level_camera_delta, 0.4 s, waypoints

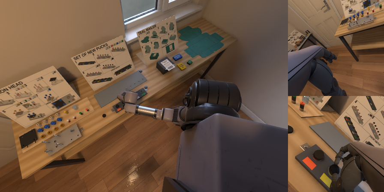R -162 844 369, 1 100 -2, -73 2 69, 13, tips 14 26 108, 22 63 109, 5 45 63, -12 43 56, -28 40 51. L -233 678 -322, 0 100 0, 97 0 -25, 96, tips 15 12 123, 26 -105 124, 5 -106 125, -16 -106 122, -40 -102 103. Base. Camera 865, 0 89 45, 100 0 0

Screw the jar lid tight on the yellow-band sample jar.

R504506496501607499487t505520491i499480489m500500500r500500501l500500500 L500500499t500500500 B500500500
